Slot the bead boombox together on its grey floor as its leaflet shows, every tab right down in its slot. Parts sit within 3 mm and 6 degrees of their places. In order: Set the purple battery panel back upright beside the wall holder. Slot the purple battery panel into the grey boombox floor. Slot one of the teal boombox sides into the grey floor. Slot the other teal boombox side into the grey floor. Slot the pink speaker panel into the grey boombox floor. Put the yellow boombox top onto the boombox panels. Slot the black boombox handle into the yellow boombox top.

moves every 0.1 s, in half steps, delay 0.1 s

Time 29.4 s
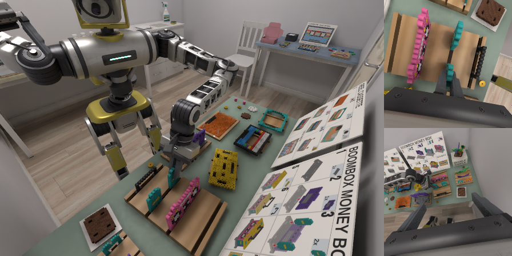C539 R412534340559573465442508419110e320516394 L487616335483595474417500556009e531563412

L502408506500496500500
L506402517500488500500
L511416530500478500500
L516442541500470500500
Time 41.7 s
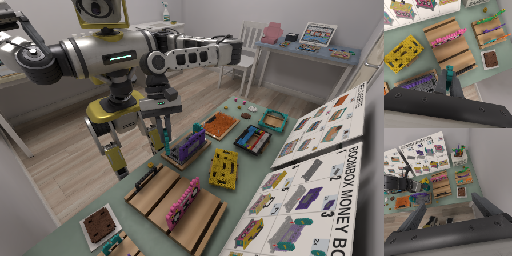C539 R412534340559573465442508419110e320516394 L482592348514592463407500464009e532545411

L511500545500462500500
L511500545502462499500
L511500545502464499500
L510502543500464500500
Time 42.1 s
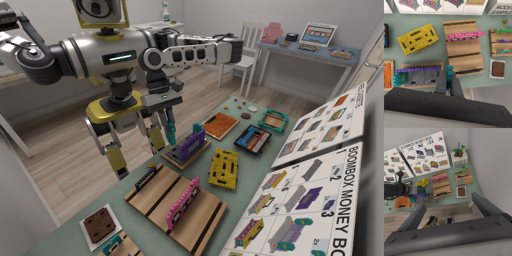C539 R412534340559573465442508419110e320516394 L485592359525592470422500437009e533544413

L508502538500470500500
L506500528501478502500e500478506
L504500516501486502500e500472506
L501500508502492499500e498480501
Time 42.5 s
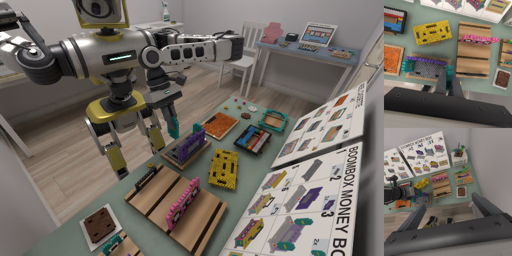C539 R412534340559573465442508419110e320516394 L486592365529592474435500424009e533541414

L500500506502496499500e497490499
L500500504500498500500
L501500502
hold
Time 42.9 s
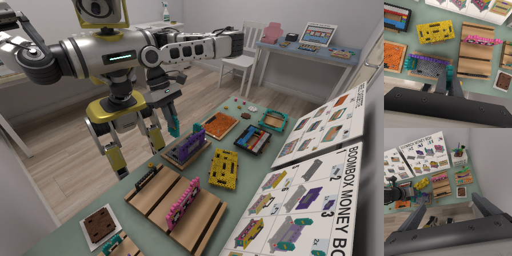C539 R412534340559573465442508419110e320516394 L486592366530592475437500423009e533540414

hold
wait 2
L500516500
L500534500
L499556498
